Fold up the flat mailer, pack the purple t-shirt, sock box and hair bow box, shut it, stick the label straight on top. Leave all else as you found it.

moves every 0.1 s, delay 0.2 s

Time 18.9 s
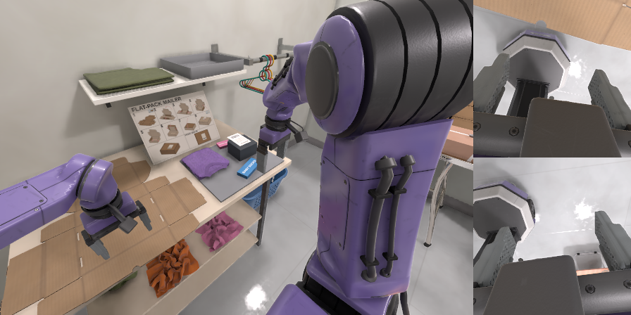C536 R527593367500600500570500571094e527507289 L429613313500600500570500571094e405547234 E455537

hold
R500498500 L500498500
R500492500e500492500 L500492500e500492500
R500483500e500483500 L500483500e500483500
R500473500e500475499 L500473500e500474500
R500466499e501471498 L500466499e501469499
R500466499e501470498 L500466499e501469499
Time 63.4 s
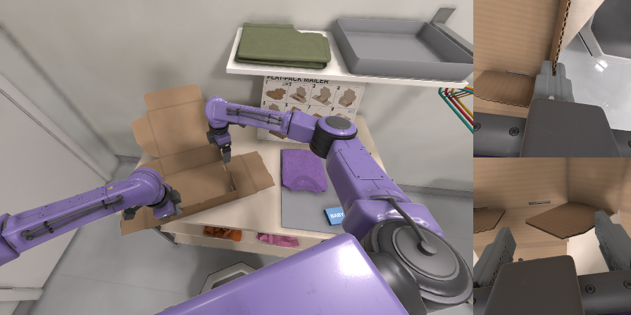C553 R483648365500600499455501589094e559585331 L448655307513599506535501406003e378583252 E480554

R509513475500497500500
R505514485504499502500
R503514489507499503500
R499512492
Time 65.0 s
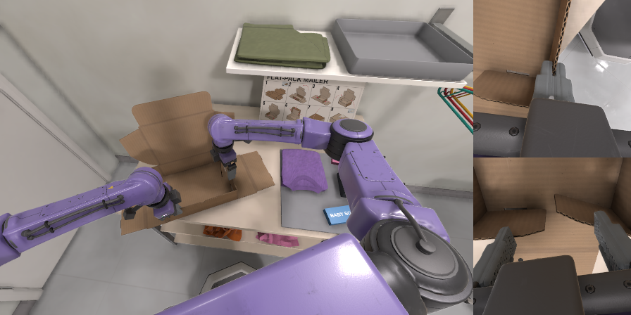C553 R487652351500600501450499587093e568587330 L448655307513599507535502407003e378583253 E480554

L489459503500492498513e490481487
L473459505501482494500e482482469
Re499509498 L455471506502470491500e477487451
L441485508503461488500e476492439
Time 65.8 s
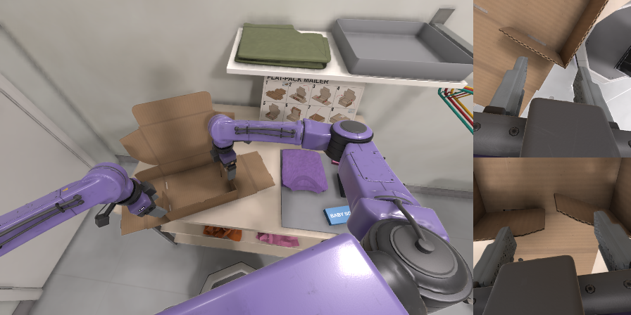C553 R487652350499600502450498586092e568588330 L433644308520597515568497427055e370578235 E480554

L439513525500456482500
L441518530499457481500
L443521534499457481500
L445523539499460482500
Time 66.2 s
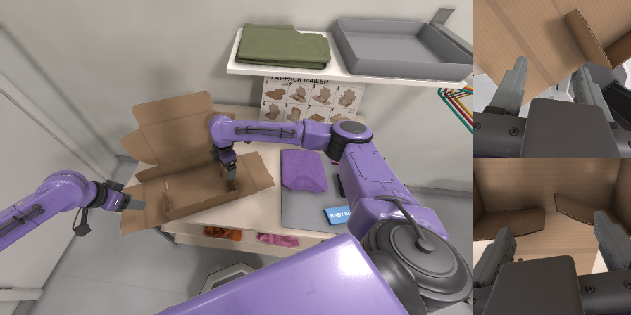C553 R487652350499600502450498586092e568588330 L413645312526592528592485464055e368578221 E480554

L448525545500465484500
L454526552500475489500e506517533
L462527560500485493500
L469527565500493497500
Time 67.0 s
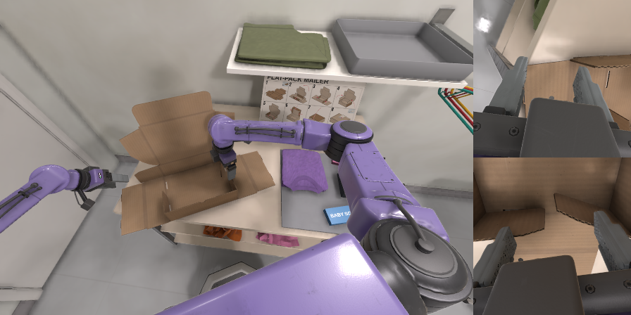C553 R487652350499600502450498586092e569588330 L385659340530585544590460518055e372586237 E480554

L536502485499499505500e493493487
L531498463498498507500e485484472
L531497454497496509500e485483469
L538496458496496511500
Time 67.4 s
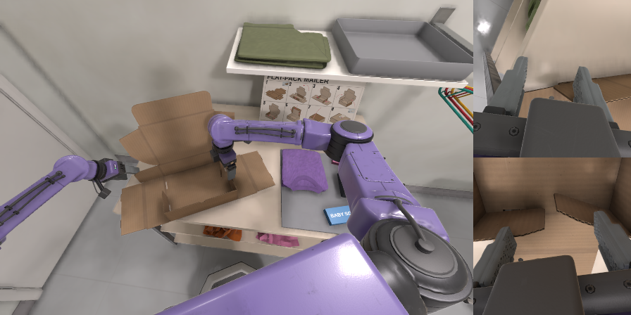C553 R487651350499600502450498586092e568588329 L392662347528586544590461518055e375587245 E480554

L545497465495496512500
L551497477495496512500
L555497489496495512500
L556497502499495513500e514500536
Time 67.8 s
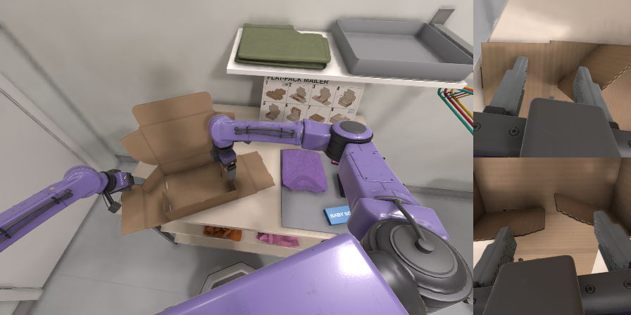C553 R487652350499600502450498586092e568588330 L403661334516589542593472523055e371582237 E480554

L554498514502495514500e521504546
L550499528505495512500e526509549
L544500540508496510500
L534501551509498507500
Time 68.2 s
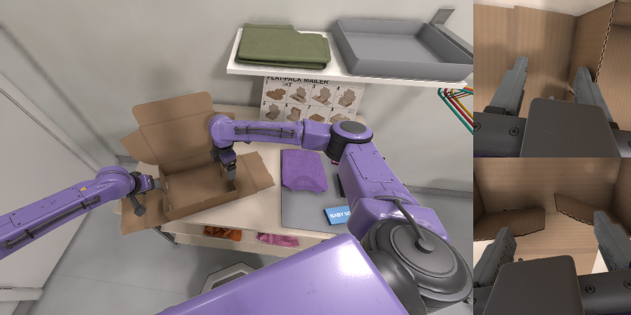C553 R487652350499600501450498586092e568588330 L419660332502592540595485528055e374581245 E480554

L523502555509499505500
L513502544
L506502528
hold
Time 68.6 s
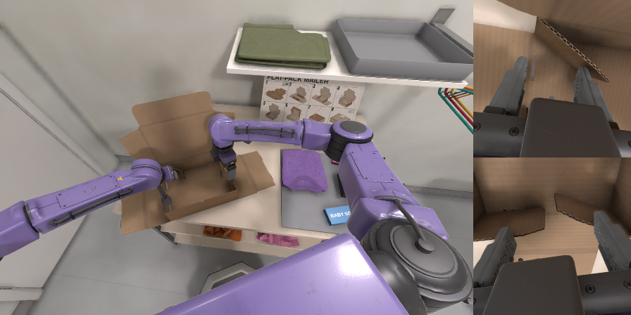C553 R487652350499600502450498586092e568588330 L431659345492588547595492531055e383584260 E480554

hold
hold
hold
R502514501 L494501486498500499500
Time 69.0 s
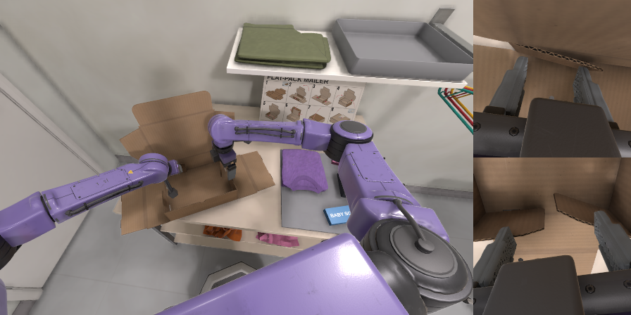C553 R487652351499600502450498586093e568588330 L433660351491586550595492530055e386584264 E480554

R502512501 L489499467495500498500e480497476
R502509501 L481494453492500497500
R502507501 L473486451490500495500
R502506501 L469470461491501493500
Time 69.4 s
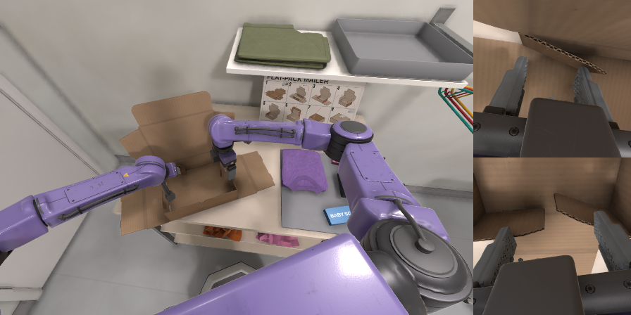C553 R487652350499600502450498586093e568588329 L431659345492587548595492530056e384584261 E480554

R502505501 L467458469492502490500
L463464469493504484500e472485440
R502506502 L458481462494506477500
R501507502 L453500455494507472500
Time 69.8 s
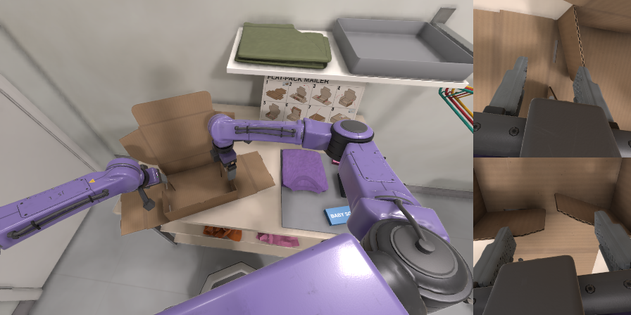C553 R487651350499600501450499586094e569587329 L423650332499592540595488530055e375578248 E480554

R500508502 L449511452495507469500
R500509501 L448517452495506468500
R500510501 L449521454496506467500
L450527457497505467500
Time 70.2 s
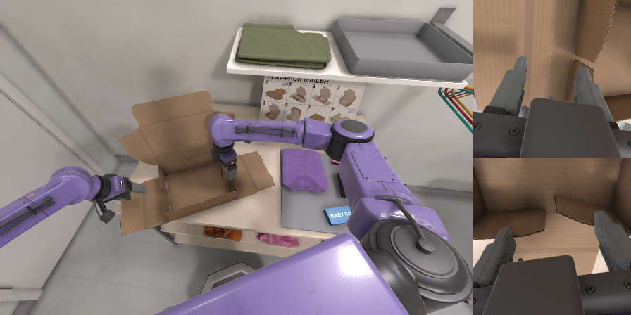C553 R488651350499600501450499587094e569587329 L409649319527590533590464525055e369577227 E480554

R500511501 L452533460499504467500
R500512501 L455540464500503467500
R500513501 L459545468501502468500
L470550477503501473500e508538523
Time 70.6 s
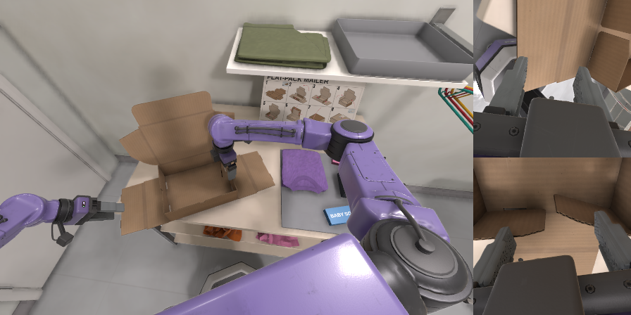C553 R487652350499600501450499587093e568587329 L394658305558577528574436522055e368579215 E480554

R501514501 L482554487504500478500
R501515501 L494559495505499483500
R501516501 L502559501504499486500
L514546506503499489500
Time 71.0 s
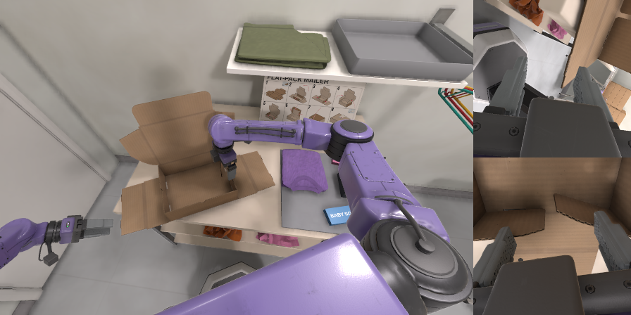C553 R487652350499600502450498587093e569587330 L386673297578556528553417519055e370589220 E480554

L525528511503499492500
L534514514502499493500
L535504515502500494500
L527488512
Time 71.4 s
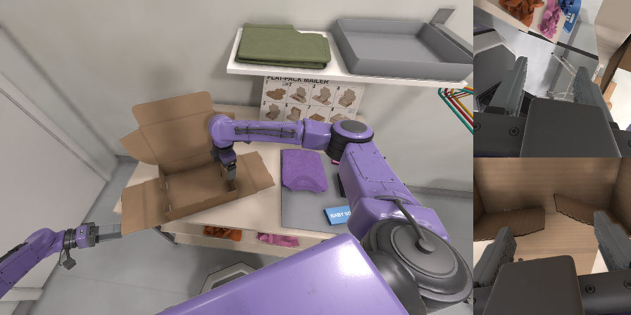C553 R487652350499600502450498586092e568587330 L390686298584545531542411515055e376603231 E480554

L516472508
L509458505
L506454504e484471475
L505465504
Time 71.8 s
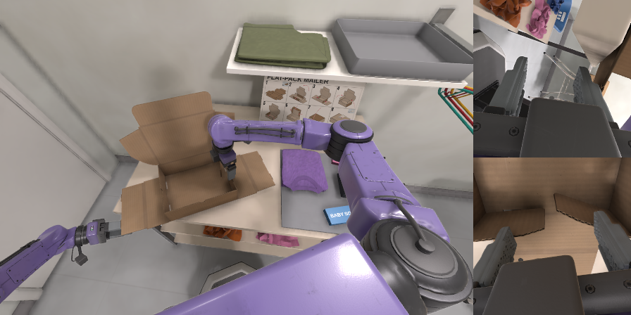C553 R487652350499600502450498586092e568587330 L398682302586541531538409514055e376603231 E480554

L503479503
hold
hold
hold
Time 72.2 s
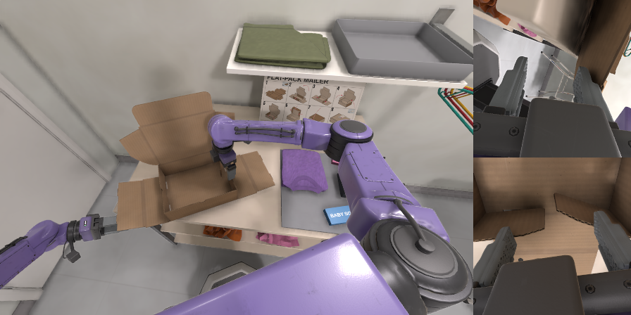C553 R487652350499600502450498586092e568587330 L399672302586541531539409514055e372595225 E480554

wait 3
L501501503
hold
hold
L506487504
L512473506
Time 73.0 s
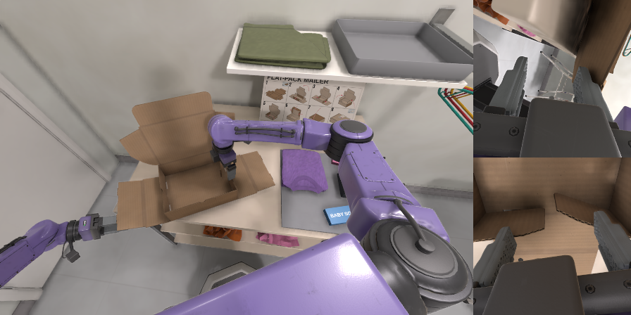C553 R487652350499600502450498586092e568587330 L399671302586541531538409514055e372595224 E480554

L519461509
L524458511
L532460514501500497500
L540463517502500494500
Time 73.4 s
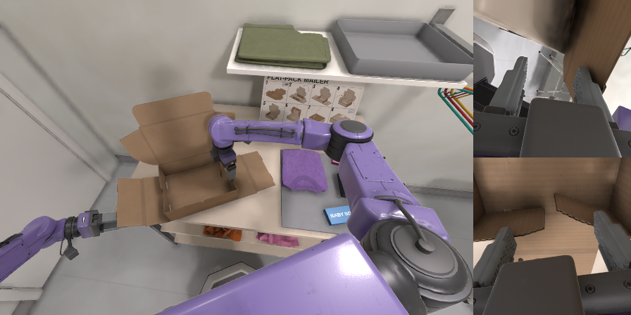C553 R487652351499600502450498586092e568587330 L403664303586541532538409514055e371592222 E480554

L547468519502500493500
L550474521502500493500
L549483520e502506509
L546491519500500499500
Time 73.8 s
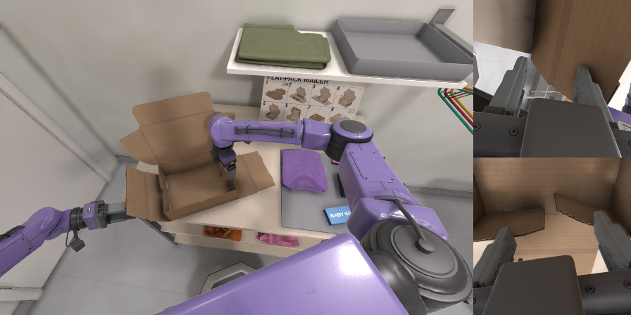C553 R487652351499600502450498586092e568587330 L414652308588536533534407512055e369588220 E480554

L543497518497500507500
L539501516494500515500
L532504514492500522500
L524505511490500527500
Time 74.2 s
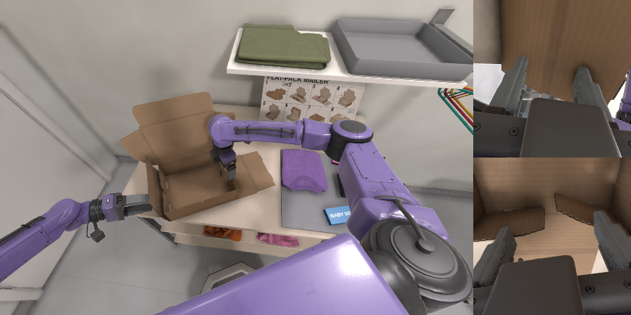C553 R487652350499600502450498586092e568587330 L428649313587536532534407512056e370589223 E480554

L516507508490500529500
L512508507489500531500
L509511506489501531500e505473534
L506514506489500532500e508472538
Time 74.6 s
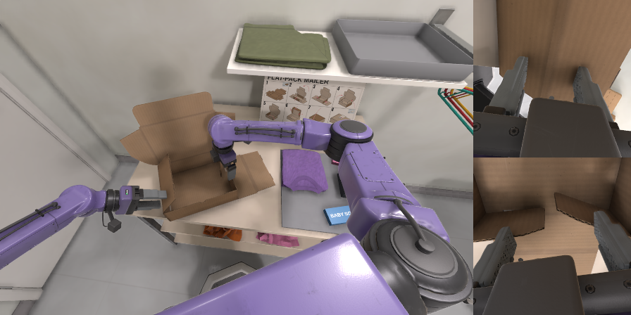C553 R487652351499600502450498587092e569587330 L436650316574561527557421521055e370583228 E480554

L503518506492499533500e511474540
L500520507496498533500e514475540
L498522508500498533500e515477538
L497522510504497532500
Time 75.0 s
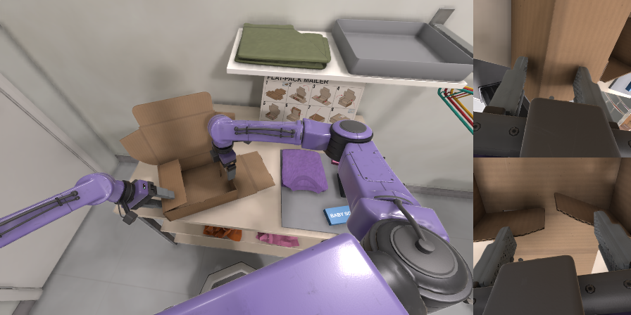C553 R487652351499600502450498586092e568587330 L438653316551584520579445528056e371575238 E480554

L497522511507497531500
L496523511508496530500
L494523510506495530500
L492522510504493531500e533497545
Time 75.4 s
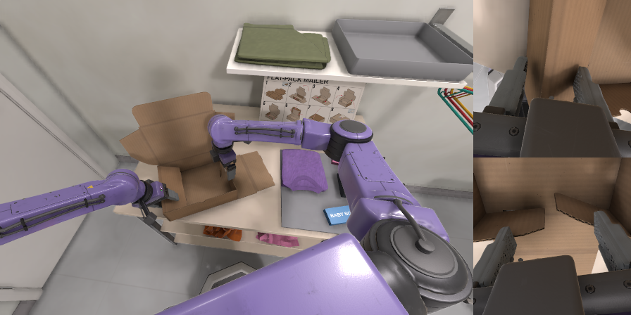C553 R487652350499600502450498586092e568587330 L437659318521595524592472529056e375568250 E480554

L489521508502491532500
L487519506500491531500
L488513504499493523500
hold
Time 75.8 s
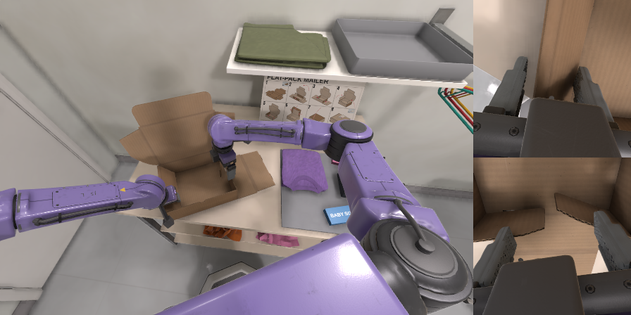C553 R487652350499600502450498586092e568587330 L435665320488595528594501535056e384566263 E480554

hold
hold
L499502502
hold
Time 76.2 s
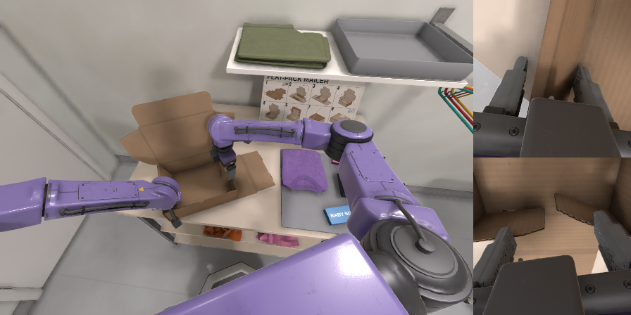C553 R487652350499600502450498586092e568587330 L433667320473592526591516539056e392566270 E480554

R503514501 L499502502499500500462
R503507501 L497501501
R503498501 L495501500
R502490501 L492502498499499501500
R501483502e501493501 L492502499
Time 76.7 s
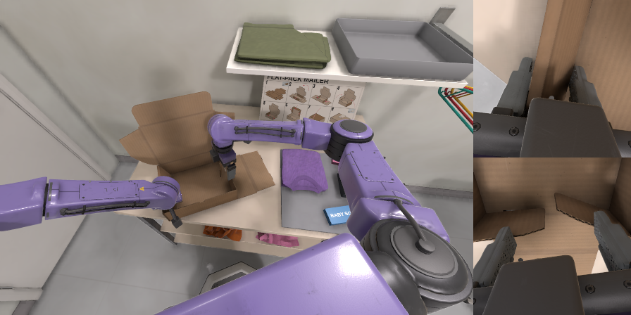C553 R487651350499600501450498587093e568587330 L433667320473593527591515539040e391565270 E480554

R501482503 L493502499
hold
L495502498498498504495
hold
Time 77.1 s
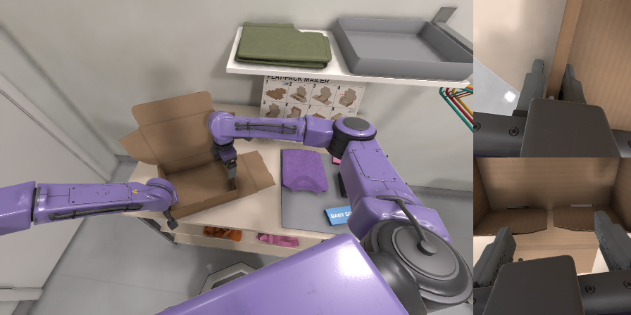C553 R488648349500600500450499587094e568585329 L431667319476593528591512539021e389565266 E480554

R499500501 L496502499
hold
hold
hold
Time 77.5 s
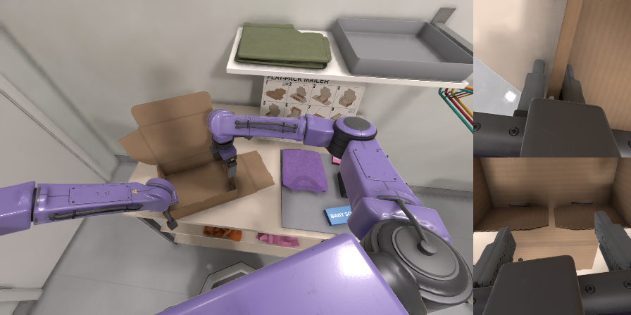C553 R488647350500600500450500587094e569585329 L431667319475593528591513539020e389565267 E480554

L497502499
R500501500
hold
R500502500
hold
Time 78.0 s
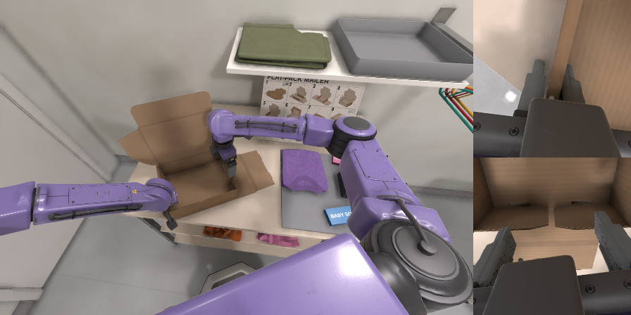C553 R488647350500600500450500587094e569585329 L431667319475593527591513539020e389565267 E480554

hold
L498502500
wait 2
L498500505506500502508e500504500
L499498509513501501500e493507494
L499501510514502500500e493508494
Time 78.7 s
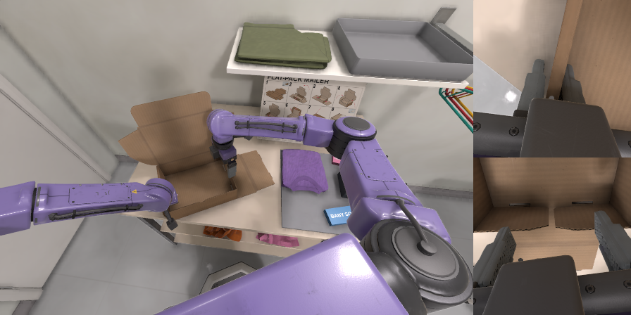C553 R488647350500600500450500587094e569585329 L431667319475593527591513539020e389565267 E480554

L499505507
L499511503505501501508
L500515501502500501500
L500515501501500501508
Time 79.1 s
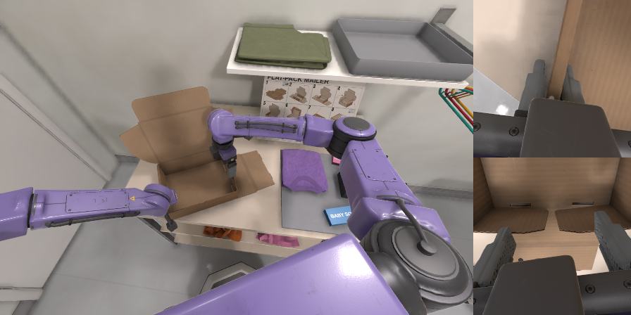C553 R488647350500600500450500587094e569585330 L430667321476589538592508539019e387567265 E480554

hold
L499513501
hold
hold
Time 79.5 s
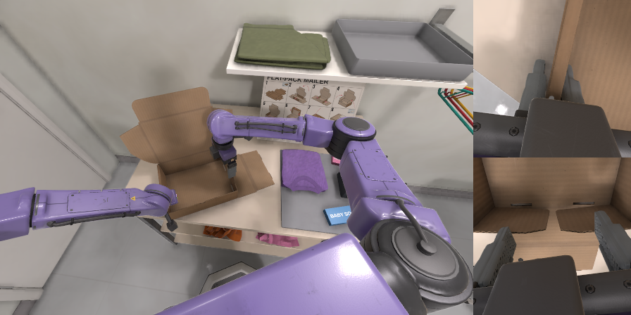C553 R487647350500600500450499587094e568585330 L430668322477590537592508538018e387567266 E480554

hold
hold
L498513501502499503526
L496514500501498505500
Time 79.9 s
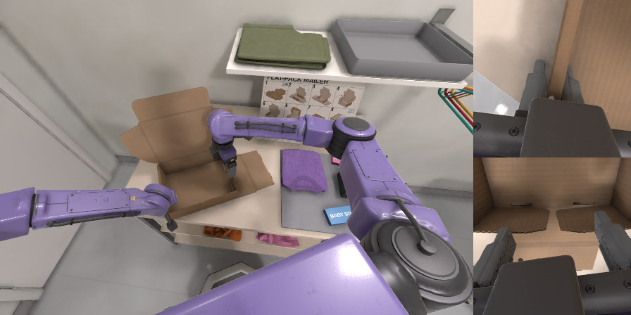C553 R487647350500600500450499587094e568585330 L430668322477590537592508539018e387567266 E480554

L494514500500497508500
L494513499500496508500
L499509502504500499500
L505505504507505490500
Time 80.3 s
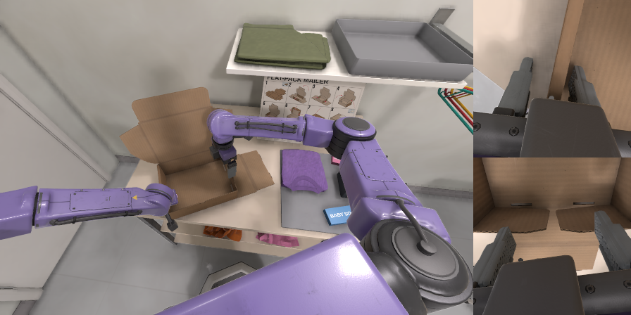C553 R487647350500600500450499587094e568585330 L430668321474590535591511539044e388567267 E480554

L506504505508506488500
L503504504507505492500
hold
R498500501
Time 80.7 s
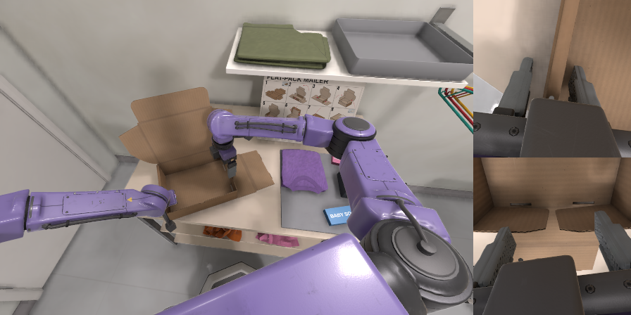C553 R487647350500600500450500587094e568585329 L431667321482590539593503536044e386567264 E480554

hold
hold
R508497501494509502461 L497506501502501500460
R518493501489519504500 L497506501502501500460
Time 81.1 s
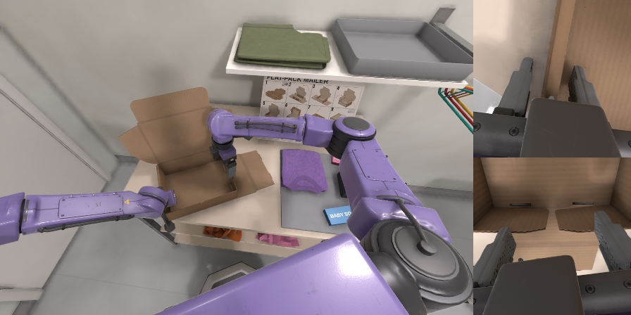C553 R487647350500600500450500587094e568585329 L431667322484590541594500535044e384567263 E480554

R529494502483530506500e533498492 L497506502502501500460
R534498503480535507500e539501488 L498507502502501500483
R536503504478538508500 L498508503
R536505504477539508500 L498508504
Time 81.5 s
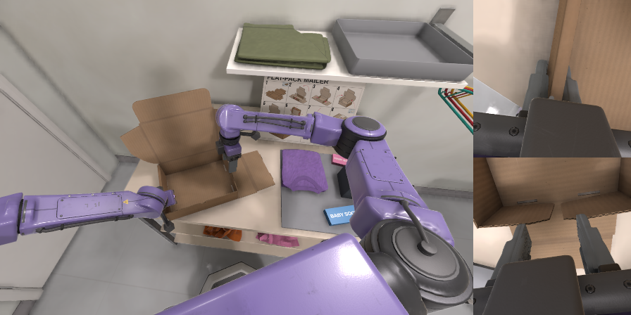C553 R493645350495599490468508594055e573584329 L431667322485590541594500535013e384567263 E480554

R536505504477539508500
R535505505477539508500
R535505506477539508500e539503477 L498508505
R535505507477539508500e538502475
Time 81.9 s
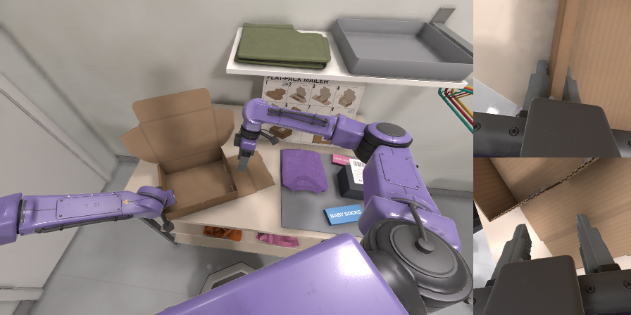C553 R504646351478594472505529595055e585585325 L431667322485590542594500534013e384567263 E480554

R535505508477539508500e536502474 L497509505
R535504508478539508500e534501473 L497509506
R535504510478539509500e532498473
R536504510478539508500e531497472
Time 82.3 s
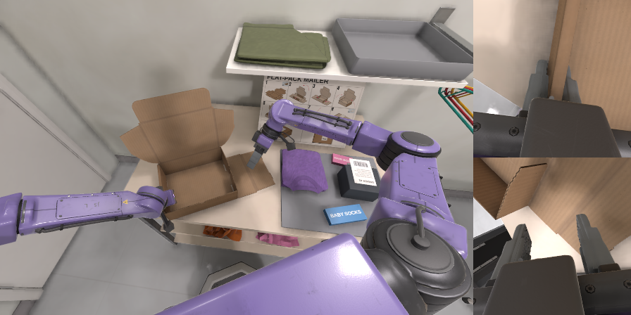C553 R515647353457583464538552576055e597585318 L431666323485589542594500534013e384567263 E480554

R536505512477539509500 L497509507
R536505512478537509500
R535510513481527511500 L496508507502500495500
R534516514486516513500 L496506507504500490500
